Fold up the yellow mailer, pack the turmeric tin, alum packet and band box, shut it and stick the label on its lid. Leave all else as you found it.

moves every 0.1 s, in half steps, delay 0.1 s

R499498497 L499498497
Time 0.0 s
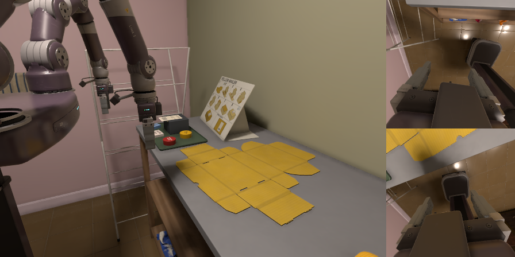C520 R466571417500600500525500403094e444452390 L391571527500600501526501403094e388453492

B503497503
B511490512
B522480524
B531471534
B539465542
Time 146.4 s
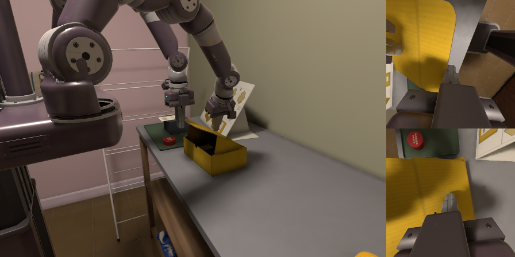C520 R522575457487590541590493544000e492474400 L489568446500600500412500453000e449453444

hold
R517508512
R537518528
R553526541
R558532547
R553540547
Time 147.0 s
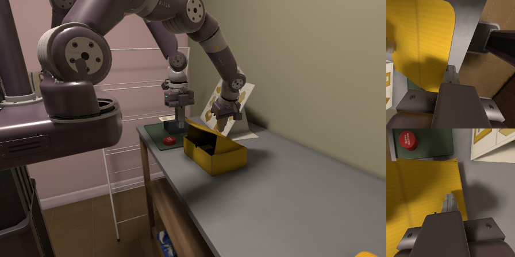C520 R530579464486590541589494544000e498486406 L489568446500600500412500453000e449453444

R540544539
R518544522
R497540506 L499502499
R493524498 L501514501
R496508498 L506526506501502501500
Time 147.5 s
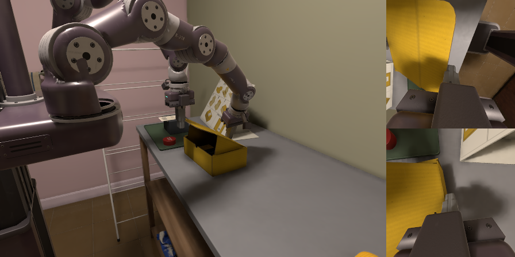C520 R537591470486590541589494544000e501499409 L489568446500600500412500453000e450454444

L508532506
R494502497499500501500 L511536506
L514538506500500497500
L517536506
L517532509502500493500
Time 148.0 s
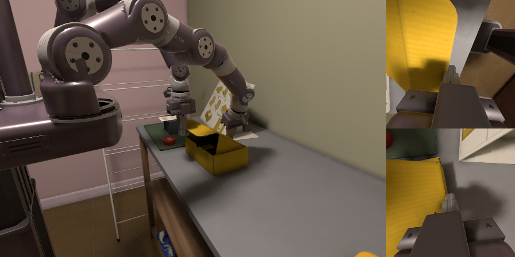C520 R538591471488590541590492544000e501500409 L490578447499600500411499454000e456461445

L521528510502500487500
L527524513500500483500
L529520516501498480500
L529516519502498479500
L528510518502500482500
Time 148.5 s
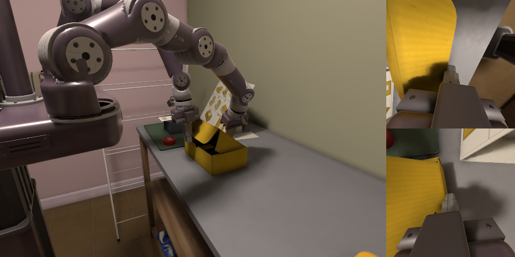C520 R537591471487590541590493544000e501500409 L497585451513599501413511453000e458467447

L521512513502500487500
L511516509
L503512503500500497500
hold
hold
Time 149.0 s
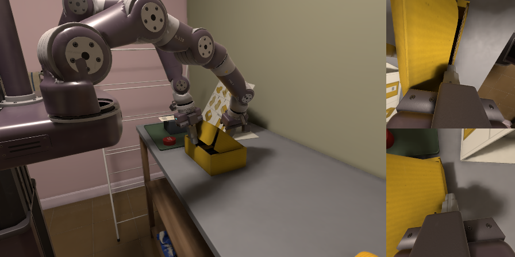C520 R537591471487590541590493544000e501500409 L501587454521598502414520453000e458469449

R504476499499502501500
R507452496499506501500
R491436481
R467434465500502500500 L494510497
R450438456
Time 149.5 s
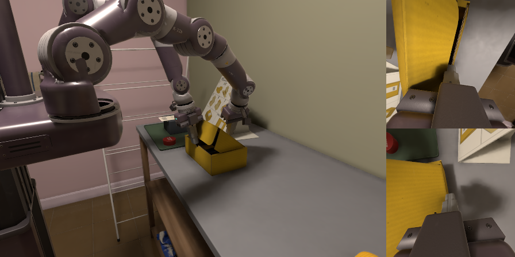C520 R536581468488590541591493541000e499486406 L502587454522598502414520453000e458469449

R443448455
R450474462499500501500
R463498472
R476520484
R483534491
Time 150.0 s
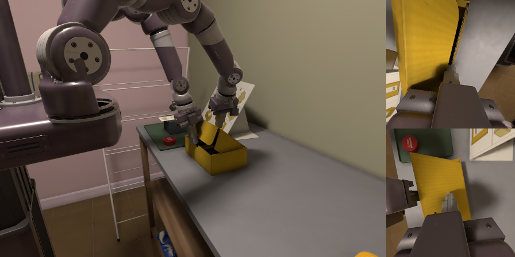C520 R525573459490590542591492540000e492474401 L502587454522598502414520453000e458469449

R485544493
R487550493 L497508500499498499500
R496534498 L490502501500498492500
R500514500 L477494505503498483500
R494516497 L459484517506492480500
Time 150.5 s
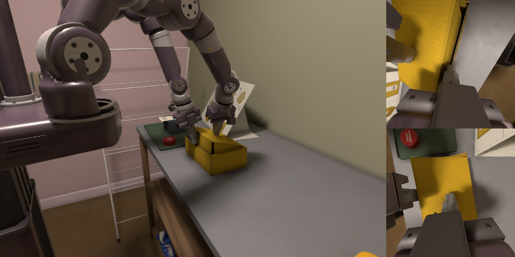C520 R523580458488590541591493540000e493479401 L500587454526597503415524453000e456468449

R489518494 L441472531506486480500
R487522495 L428474549502480490500
R492522497 L420480564499476499500
R494524497 L427482577503478503500
R496522498 L436482583507484504500
